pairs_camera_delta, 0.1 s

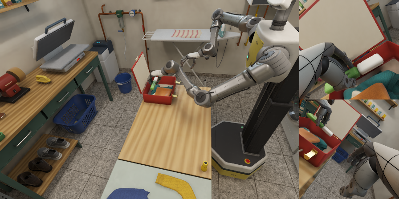R 333 -297 1434, -24 67 70, -96 -29 -5, 69, tips 12 8 134, 25 94 135, 7 93 135, -11 94 131. L 38 -143 1335, -12 68 72, 96 28 -10, 26, tips 15 -29 135, 25 -71 136, 6 -71 135, -12 -70 131. Base. Camera 934, -10 -73 -67

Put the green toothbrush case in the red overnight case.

R: position x=+0 y=+0 z=+0 thumb thumb_x=-1 thumb_y=-1 thumb_z=+0 index index_x=+0 index_y=+0 index_z=+1 middle middle_x=+0 middle_y=+0 middle_z=+0 ring ring_x=+0 ring_y=+1 ring_z=+1 | L: position x=-7 y=+11 z=+20 rotation rx=+0.2 ry=-0.2 rz=+0.2 grip=-4 thumb thumb_x=+0 thumb_y=-2 thumb_z=+0 index index_x=+0 index_y=+2 index_z=-1 middle middle_x=+0 middle_y=+1 middle_z=-1 ring ring_x=+0 ring_y=+1 ring_z=+0 | base forward=+0 left=+0 turn_left=+0.0
